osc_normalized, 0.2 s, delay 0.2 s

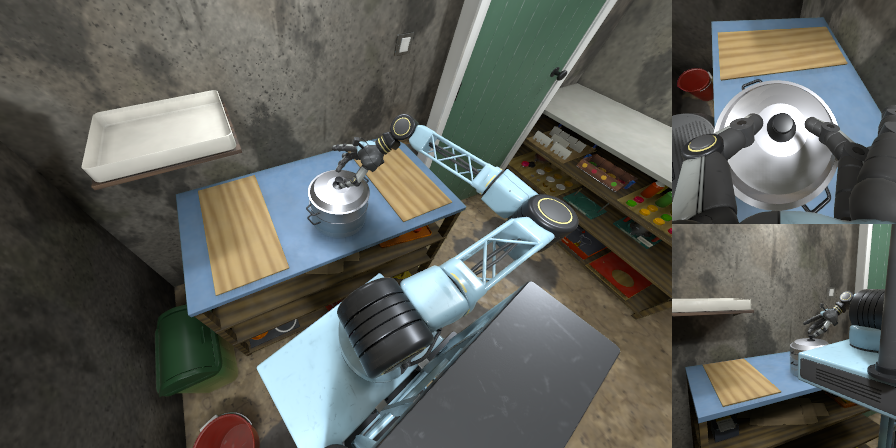R 577 -319 245, 41 62 -67, 86 -50 6, 57, tips 0 -41 176, 30 124 158, 0 39 178, -30 124 158. Camera -1 157 926, 48 -37 -80, -61 -79 0

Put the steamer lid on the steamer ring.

[-0.034, -0.065, 0.179, -0.158, 0.118, 0.033, -0.21, 0.000, -0.041, 0.001, 0.000, 0.004, -0.008, 0.000, 0.045, 0.000, 0.000, 0.000, 0.000]
